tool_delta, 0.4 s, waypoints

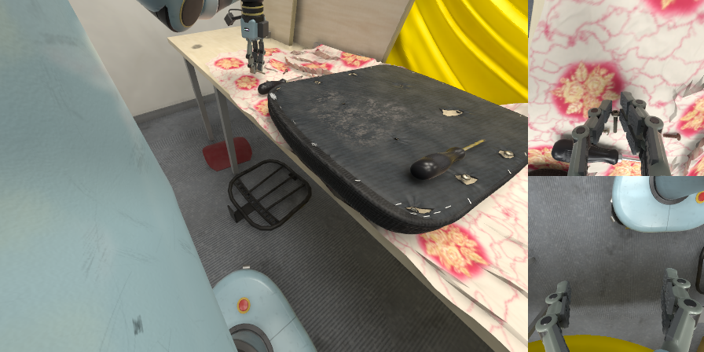R 251 359 -199, 0 100 0, -55 0 83, 104. L -33 261 704, 0 100 1, 55 0 83, 11. Camera 1042, 0 78 62, 100 0 0

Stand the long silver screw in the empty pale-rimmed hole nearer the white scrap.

R500500500 L484508446497478452498
